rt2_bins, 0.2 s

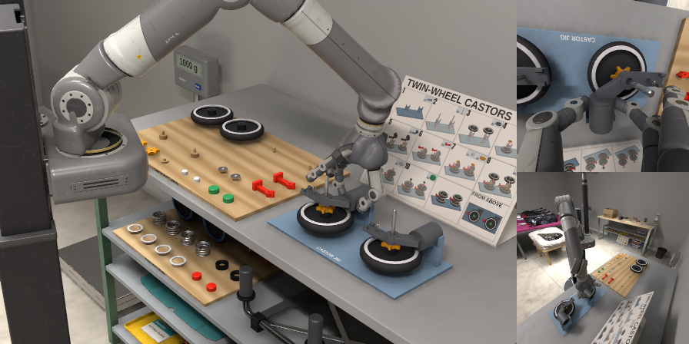R 616 -120 95, -9 14 -99, -35 92 17, 39, tips 0 -34 175, 30 108 170, 0 29 177, -30 103 173. Base. Camera -78 -1481 907, 29 85 -44, 95 -32 0

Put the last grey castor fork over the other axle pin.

0 128 128 123 128 128 128 214 128 128 128 128 128 128 128 128 128 128 128 128 128 128 128
